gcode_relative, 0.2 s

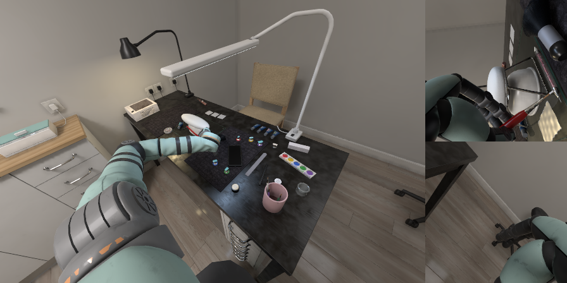R 446 -230 138, 0 0 -100, 100 0 0, 81, tips 13 -10 103, 18 89 104, 3 90 105. L 463 578 98, -17 76 -63, -89 -39 -22, 5, tips 13 -29 105, 20 -46 106, 6 -48 106. Base. Head 46 35. Camera 143 65 585, 46 59 -67, 71 -69 -12

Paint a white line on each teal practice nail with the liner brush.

T2 G91 G1 X-13.0 Y43.0 Z-2.1 A0.5 B-0.8 C-0.1 S0.0
